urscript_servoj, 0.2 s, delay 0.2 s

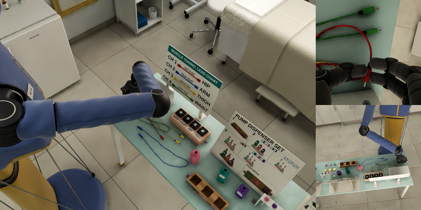R joints 77 6 -113 86 -51 0 55, 632 219 868, -16 28 -95, -37 87 32, 3, tips 0 -14 159, 15 12 160, -15 12 161. Torso joints 929. Base. Camera 344 -920 2337, 24 55 -80, 92 -39 0
servoj([1.3437, 0.1048, -1.9662, 1.5043, -0.8888, 0.0043, 0.9674])
rq_move(250)
set_thumb([0.000, -0.014, 0.159])
set_index([0.015, 0.012, 0.160])
set_middle([-0.015, 0.012, 0.161])
set_torso([0.929])
set_base([0.000, 0.000, 0.0000])

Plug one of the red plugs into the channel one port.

servoj([1.3431, 0.0694, -1.9799, 1.4247, -0.8572, 0.0557, 0.8242])
rq_move(255)
set_thumb([0.000, -0.008, 0.156])
set_index([0.015, 0.008, 0.158])
set_middle([-0.015, 0.007, 0.158])
set_base([0.000, 0.000, 0.0005])
